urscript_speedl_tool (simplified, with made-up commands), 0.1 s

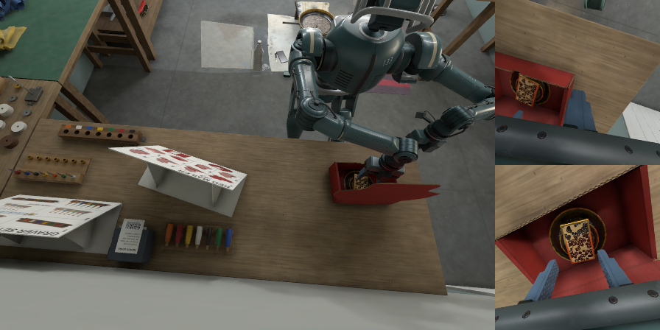R 487 798 271, 0 100 -9, 97 -2 -22, 63. L 640 779 369, -15 98 -14, 99 14 -2, 0. Base. Camera 906, 2 93 37, 100 -2 0

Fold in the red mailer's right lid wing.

right: speedl(in_tool([-0.058, -0.133, -0.066, -0.51, -0.03, -0.12]), a=5)
right: rq_move(153)
left: speedl(in_tool([0.000, 0.000, 0.000, 0.00, 0.00, 0.00]), a=5)
left: rq_move(255)
set_base([0.000, 0.000, 0.00])
